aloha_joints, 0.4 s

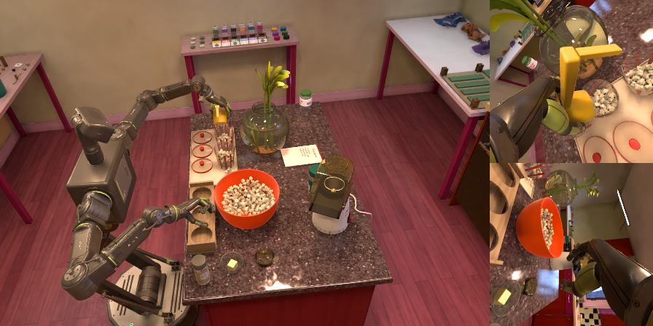R joints 127 80 -111 130 78 -36 -18, 471 -235 1168, 71 -7 -70, 34 91 25, 42, tips 15 19 124, 24 75 125, 6 76 125, -10 40 66, -21 39 59. L joints 98 79 -80 86 83 -77 9, 486 510 1107, -10 4 -99, -99 -6 10, 67, tips 17 -6 125, 21 -88 126, 4 -89 125, -13 -90 121, -28 -85 109. Torso joints 449. Base. Camera 671 -1177 2267, -3 75 -66, 100 -2 -7
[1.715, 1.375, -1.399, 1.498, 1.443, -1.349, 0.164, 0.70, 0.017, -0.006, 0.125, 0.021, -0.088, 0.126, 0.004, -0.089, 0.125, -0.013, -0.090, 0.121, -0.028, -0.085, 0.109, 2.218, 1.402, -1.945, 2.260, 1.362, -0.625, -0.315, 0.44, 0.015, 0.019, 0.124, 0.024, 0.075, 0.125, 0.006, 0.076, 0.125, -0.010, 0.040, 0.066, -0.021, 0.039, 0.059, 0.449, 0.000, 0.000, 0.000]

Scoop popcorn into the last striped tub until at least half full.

[1.686, 1.386, -1.400, 1.299, 1.733, -1.290, 0.091, 0.55, 0.017, -0.038, 0.121, 0.021, -0.072, 0.125, 0.004, -0.080, 0.125, -0.012, -0.086, 0.122, -0.028, -0.085, 0.109, 2.218, 1.403, -1.946, 2.261, 1.361, -0.625, -0.315, 0.44, 0.015, 0.018, 0.124, 0.024, 0.075, 0.125, 0.006, 0.076, 0.125, -0.010, 0.040, 0.066, -0.021, 0.039, 0.060, 0.449, 0.000, 0.000, 0.000]
